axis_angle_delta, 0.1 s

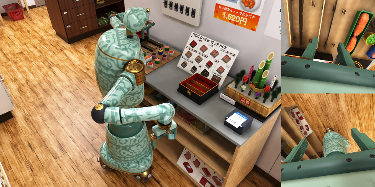R 165 -547 159, 1 0 -100, -94 -34 -1, 110. L 288 654 133, 0 -2 -100, -83 -55 1, 49. Base. Camera -39 -1273 1112, 10 76 -65, 99 -16 -4

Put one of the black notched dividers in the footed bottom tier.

right position: 0.0 0.0 0.0
left position: -0.9 3.1 0.0; rotation: 0.99 0.09 0.10 0.6
base: 0.0 0.0 0.0
